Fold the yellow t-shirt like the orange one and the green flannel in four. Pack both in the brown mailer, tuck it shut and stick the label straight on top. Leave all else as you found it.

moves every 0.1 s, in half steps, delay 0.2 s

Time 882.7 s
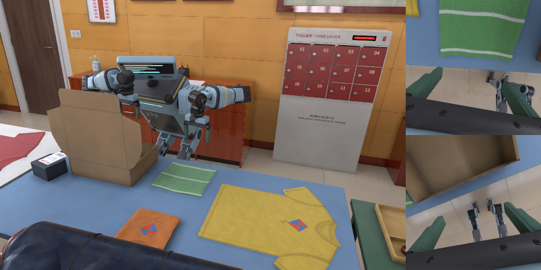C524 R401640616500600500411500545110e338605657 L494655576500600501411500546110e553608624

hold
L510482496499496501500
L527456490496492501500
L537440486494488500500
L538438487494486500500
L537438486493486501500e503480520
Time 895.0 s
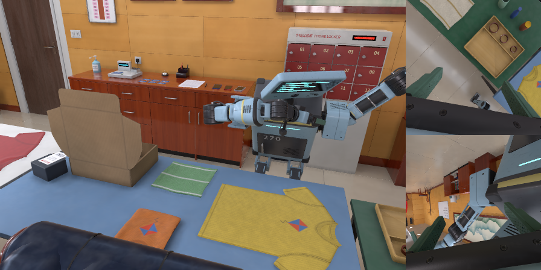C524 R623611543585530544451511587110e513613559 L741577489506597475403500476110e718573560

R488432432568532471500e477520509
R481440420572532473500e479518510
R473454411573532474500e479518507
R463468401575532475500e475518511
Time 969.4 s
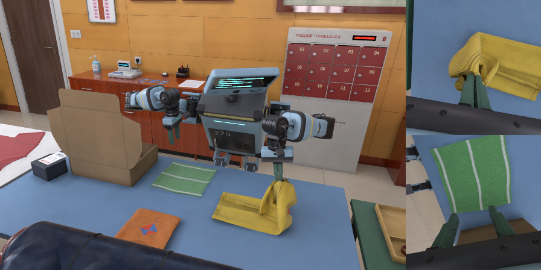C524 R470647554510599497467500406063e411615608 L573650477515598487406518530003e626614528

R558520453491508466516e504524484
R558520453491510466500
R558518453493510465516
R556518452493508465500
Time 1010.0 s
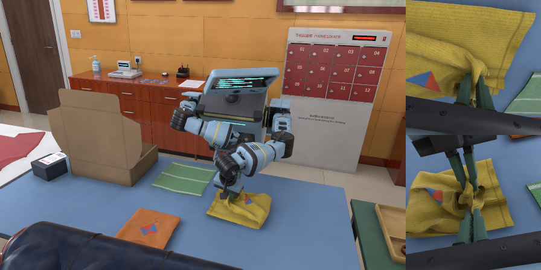C524 R537682511478571433405500531003e476621562 L530686497512593535413493548009e586633524

hold
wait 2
L500500500500500500490
hold
hold
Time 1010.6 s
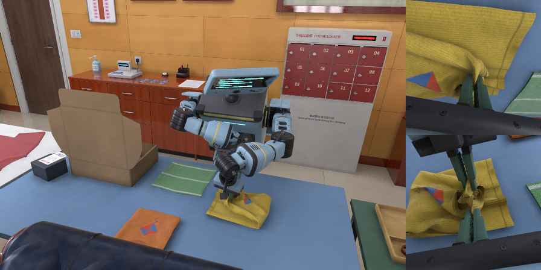C524 R537682511478571433405500531003e476621562 L530686497512593535413493548005e586633524

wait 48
Re496512499
Re491524497
R500500500e493536496
R501496501e494530497 L500496497
R506486503500496497500e492510500 L500484486493498501500
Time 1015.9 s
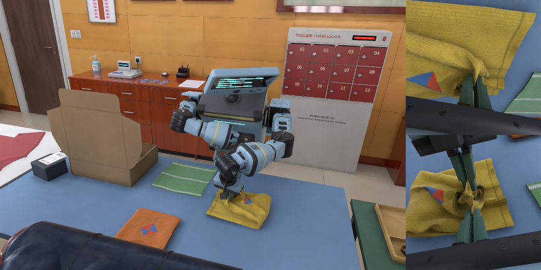C524 R537682511478571433405500531003e475623562 L530686497512593535413493548005e586633524

R513476504499494493500 L503476477489496503500
R516472504499494493500 L505474475486494503500
R517474503499492493500 L507474473486494503500
R517474500501494493500 L508472472486494503500
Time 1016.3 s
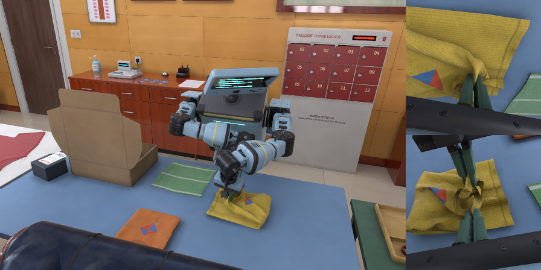C524 R538679512481571432404503529003e473627562 L530683494510595531412494547005e586631524

R517474500500496494500 L508472474486494503500
R518474498500496494500 L511474477486494503500
R518476498501494496500 L511474477486494503500
R520476497501496496500 L511474477489494503500
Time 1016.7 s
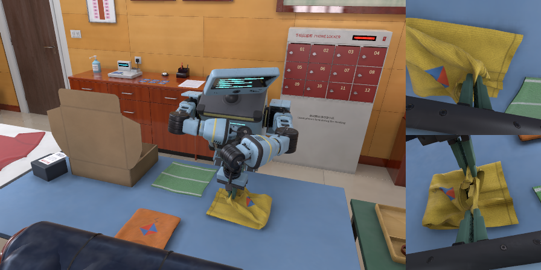C524 R542673512488572431403507525003e472625562 L532677488507598521410497544005e589627523

R520476497500496494500 L513472476489492503500
R521476496500496494500e507486501 L515472476486492503500
R521476496500496494500 L517472477486492503500
R523476497501496496500 L517474477487492504500
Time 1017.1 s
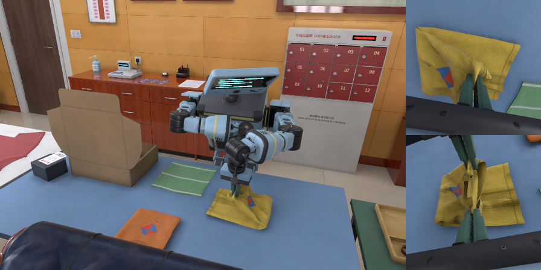C524 R546668511493572431403511522003e474623562 L534671483504599512408499540005e593624523

R523478497501496496500 L517474477487492504500
R523478497500494494500 L518474479486494503500
R524478498500494494500e503500500 L520474480486494503500e525480503
R524478498501494493500e508492500 L521474481487494504500e527480501
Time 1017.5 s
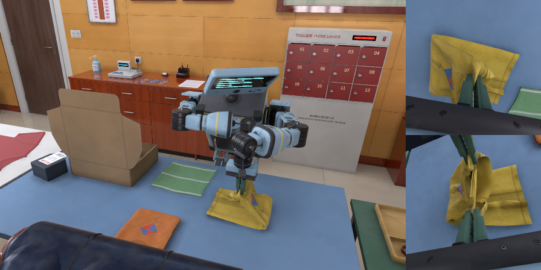C524 R550663509497573431403514519003e476621562 L538665479501600503406500534005e599621523

R525478500501494493500 L523474483489496503500e525486503
R525478497501494493500 L523474483489498503500e527488504
R524480498501494493500 L521476484489500503500e528486505
R525480500501492493500 L524476484487500504500e534488505
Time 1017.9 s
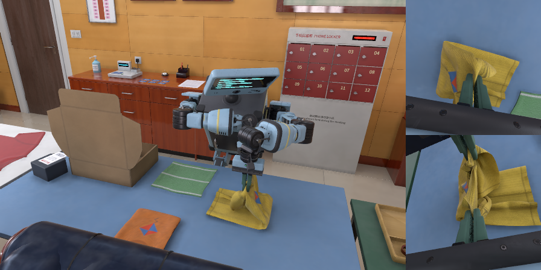C524 R555658508503572431403518515003e478619562 L543660475499600495405500531005e605617524

R528480500501492493500 L525474486487500504500
R528480500503492491500 L527476487489500503500
R525482500501494493500e511514497 L523480489492500503500
R516492501501496496500 L514488491494500503500
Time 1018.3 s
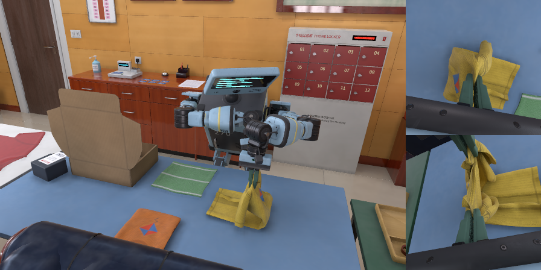C524 R561652506510572431403524511003e480618562 L549653472496599487405500531005e613614525

L503496494496500501500
hold
hold
R504500507
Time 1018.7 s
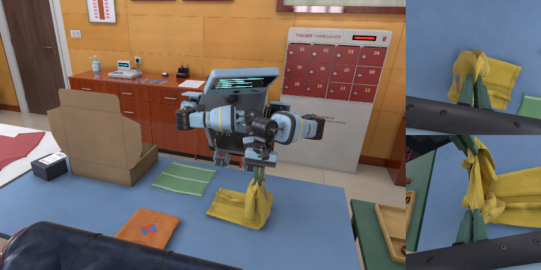C524 R563651505513572431404526509003e481620562 L552651471495599484405500531005e615614525

hold
hold
hold
hold
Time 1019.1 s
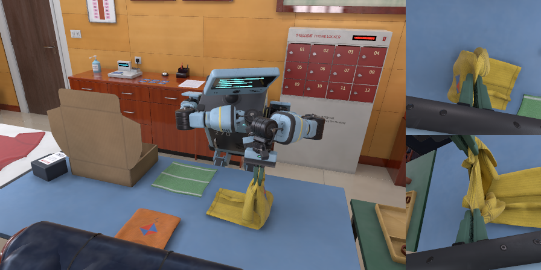C524 R563650506513571431404526509003e481620562 L552651471495599484405500531005e615614525

R500502506 L497502497
R489506503504498499500 L486506497501498496500
R476510502507498499500 L473510499504498493500
R467514502507498499500 L465514502504500490500
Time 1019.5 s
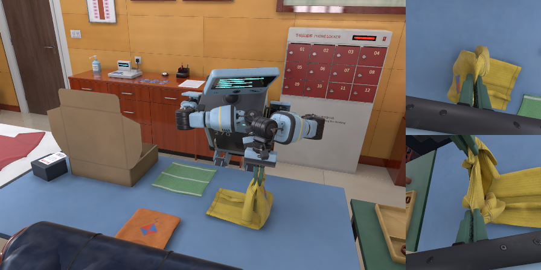C524 R563651505513571431404526509003e481620562 L552651471495599484405500531005e615614525

R470516504507498499500 L466516503504500490500
R473516507506498497500 L469516503501498493500
R473518510504498499500 L472518506500498494500
R473522513504500499500 L472522506
